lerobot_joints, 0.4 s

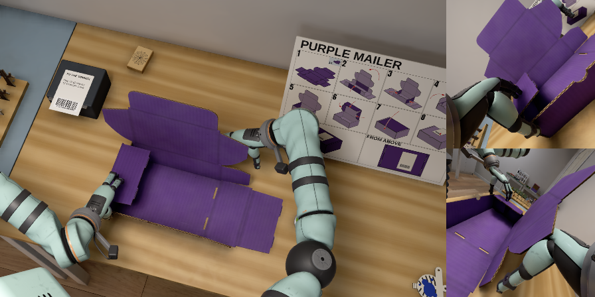R joints 73 39 -51 49 142 -94 -35, 591 -145 104, -19 14 -97, 12 99 12, 81, tips 13 -10 103, 18 89 104, 4 90 105. L joints 86 49 -103 135 47 -112 155, 434 101 83, 34 -1 -94, -94 2 -34, 68, tips 13 1 104, 18 -79 105, 3 -80 105. Torso joints 231. Base. Camera 92 -256 1346, 38 11 -92, 25 -97 -1
{"right_j1.pos": 72.9, "right_j2.pos": 38.9, "right_j3.pos": -51.1, "right_j4.pos": 49.3, "right_j5.pos": 142.4, "right_j6.pos": -94.3, "right_j7.pos": -35.5, "right_grip.pos": 100, "right_thumb_x.pos": 12.6, "right_thumb_y.pos": -10.3, "right_thumb_z.pos": 103.2, "right_index_x.pos": 17.7, "right_index_y.pos": 89.4, "right_index_z.pos": 104.1, "right_middle_x.pos": 3.7, "right_middle_y.pos": 89.8, "right_middle_z.pos": 105.0, "left_j1.pos": 85.9, "left_j2.pos": 48.9, "left_j3.pos": -103.0, "left_j4.pos": 135.2, "left_j5.pos": 47.3, "left_j6.pos": -112.5, "left_j7.pos": 155.1, "left_grip.pos": 84, "left_thumb_x.pos": 12.7, "left_thumb_y.pos": 1.0, "left_thumb_z.pos": 104.4, "left_index_x.pos": 17.9, "left_index_y.pos": -79.0, "left_index_z.pos": 104.9, "left_middle_x.pos": 3.3, "left_middle_y.pos": -79.9, "left_middle_z.pos": 105.1, "t1.pos": 230.9, "forward.pos": 0.0, "left.pos": 0.0, "turn_left.pos": 0.0}

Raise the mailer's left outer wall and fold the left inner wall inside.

{"right_j1.pos": 71.5, "right_j2.pos": 41.0, "right_j3.pos": -51.6, "right_j4.pos": 55.7, "right_j5.pos": 141.6, "right_j6.pos": -93.9, "right_j7.pos": -33.1, "right_grip.pos": 100, "right_thumb_x.pos": 12.7, "right_thumb_y.pos": -10.3, "right_thumb_z.pos": 103.2, "right_index_x.pos": 17.7, "right_index_y.pos": 89.5, "right_index_z.pos": 104.3, "right_middle_x.pos": 3.3, "right_middle_y.pos": 89.8, "right_middle_z.pos": 105.4, "left_j1.pos": 86.3, "left_j2.pos": 49.1, "left_j3.pos": -103.0, "left_j4.pos": 133.0, "left_j5.pos": 46.0, "left_j6.pos": -109.0, "left_j7.pos": 152.9, "left_grip.pos": 84, "left_thumb_x.pos": 12.8, "left_thumb_y.pos": 1.0, "left_thumb_z.pos": 104.1, "left_index_x.pos": 17.9, "left_index_y.pos": -78.5, "left_index_z.pos": 105.8, "left_middle_x.pos": 3.3, "left_middle_y.pos": -79.1, "left_middle_z.pos": 105.1, "t1.pos": 230.8, "forward.pos": 0.0, "left.pos": 0.0, "turn_left.pos": 0.0}
